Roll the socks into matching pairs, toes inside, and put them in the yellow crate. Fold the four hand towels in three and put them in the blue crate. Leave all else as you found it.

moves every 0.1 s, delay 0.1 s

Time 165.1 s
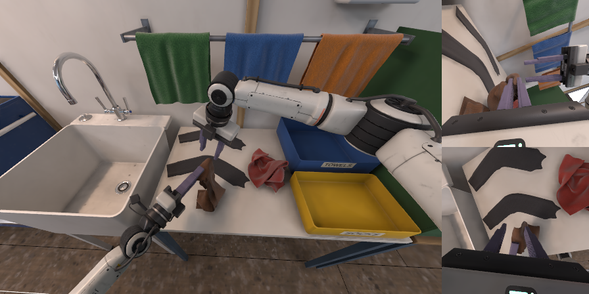C545 R490602343482597517584524451050e571542303 L483612331554500584519403488010e407607211 E500545

hold
hold
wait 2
L500500500491500485500
L500500500481500471500
L500501500478500467500
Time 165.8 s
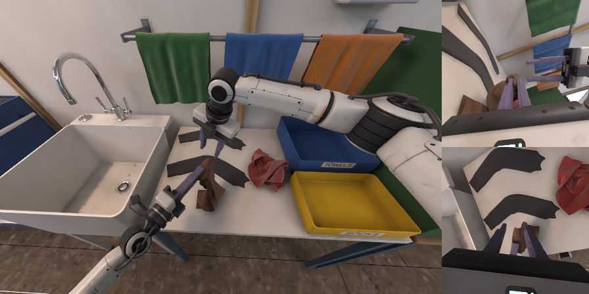C545 R490601344482597517584525451050e571541303 L483612331554500584516402490010e407607211 E500545

L501500500478500466500
L500500500478500466500
L500500500478500467497
L500500500478500467500
L500500500478500466500e496498503
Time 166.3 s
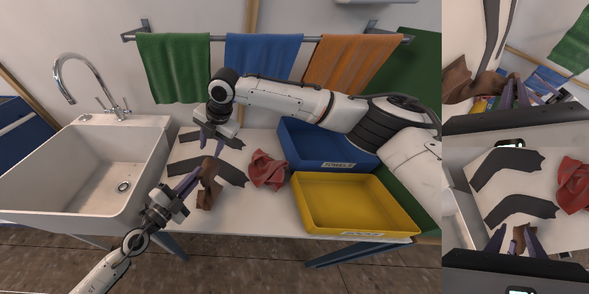C545 R490601344482597517584524451050e571541303 L483612331554500584448421533010e407607211 E500545

L500500500478500466500e511503494
R500500501 L501499500478500467500e536511480
R501500500 L501498500478500467500e537510481
L499501500478500467500
L499501500478500466500
